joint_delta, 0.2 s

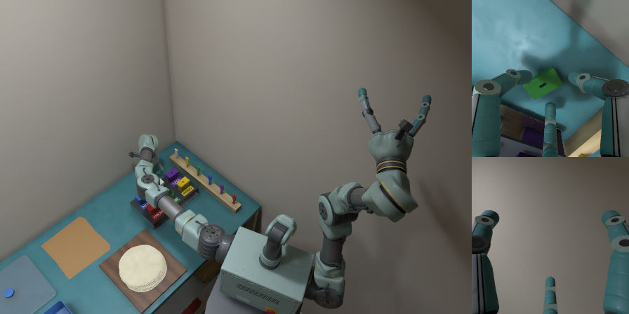R joints 164 -16 34 57 33 -147 165, 229 -145 982, 96 21 18, 27 -86 -44, 142, tips 0 -82 147, 71 41 147, -71 41 147. L joints 77 72 -85 47 -120 93 -8, 422 727 40, 3 10 -99, 72 69 9, 57, tips 0 37 147, 32 -18 146, -32 -18 146. Torso joints 381. Base. Camera -511 -8 1533, 62 19 -76, 37 -93 7

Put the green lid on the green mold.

Ri500500500m500500500 L469493507487523469501495t500496500i497502500m503502500 B500500500
